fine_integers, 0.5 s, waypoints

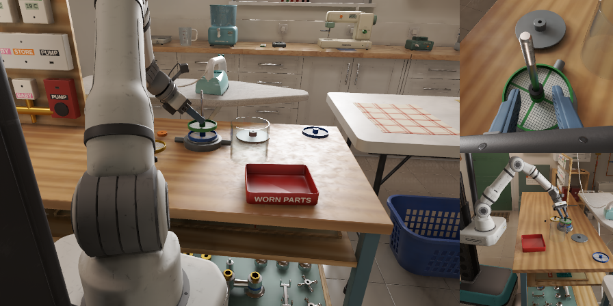R 661 151 96, 48 -52 -70, -74 -67 -1, 38. Base. Camera -239 -246 431, 86 28 -43, 31 -95 2
66102,15123,9624,24193,-10716,10159,3782,0,0,0

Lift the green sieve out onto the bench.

66920,14220,8426,24220,-10696,10187,0,3,4,4
